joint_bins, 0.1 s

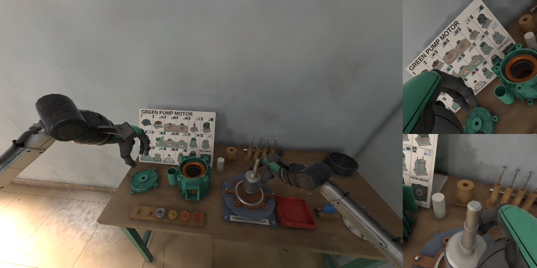R joints 16 43 -24 114 40 -59 51, 487 -145 160, 2 48 -88, 100 -9 -3, 56, tips 13 8 125, 24 78 126, 6 79 126, -10 43 56, -22 42 51. L joints 22 58 -6 138 54 -93 36, 403 231 318, 1 0 -100, -99 14 -1, 36, tips 15 -21 125, 24 -72 125, 7 -72 125, -10 -40 66, -21 -40 59. Torso joints 322. Base. Camera 113 9 633, 80 9 -59, 11 -99 -1

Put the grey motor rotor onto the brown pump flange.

128 128 128 128 128 128 128 152 128 128 128 128 129 128 128 128 128 128 128 128 128 128 128 128 128 128 128 128 128 128 96 128 128 128 128 128 128 128 128 128 128 128 128 128 128 128 128 128 128 128
